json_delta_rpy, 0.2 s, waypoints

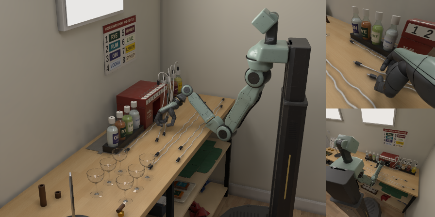R 600 -47 40, -4 44 -90, 100 8 0, 8, tips 22 37 128, 24 76 130, 8 53 89, -13 48 80. Base. Camera 155 2368 1125, 17 -91 -37, -98 -19 0

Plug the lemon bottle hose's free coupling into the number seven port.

{"arm": {"position": {"x": 0.4, "y": 0.6, "z": -23.0}, "rotation": {"roll": -0.2, "pitch": -0.1, "yaw": 0.0}, "thumb": {"thumb_x": -0.1, "thumb_y": 0.5, "thumb_z": 0.1}, "index": {"index_x": -0.1, "index_y": -0.8, "index_z": -0.1}, "middle": {"middle_x": -0.1, "middle_y": 0.1, "middle_z": 0.2}, "ring": {"ring_x": 0.0, "ring_y": 0.3, "ring_z": 0.2}}, "base": {"forward": 0.4, "left": 0.0, "turn_left": -0.1}}
